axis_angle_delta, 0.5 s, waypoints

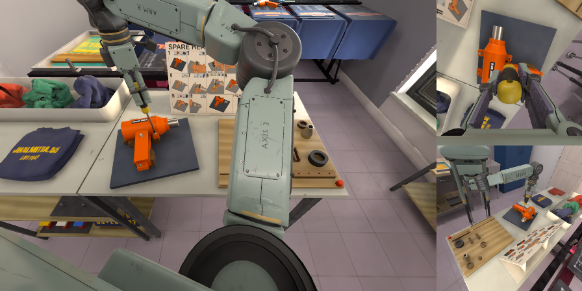R 570 399 238, 1 -2 -100, -68 -73 1, 30. Base. Head 20 50. Camera 228 26 536, 60 22 -77, 34 -94 0

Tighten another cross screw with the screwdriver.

position: 0.1 0.1 0.6; rotation: 0.01 0.02 1.00 7.5; gripper: 2.2
base: 0.0 0.0 0.0
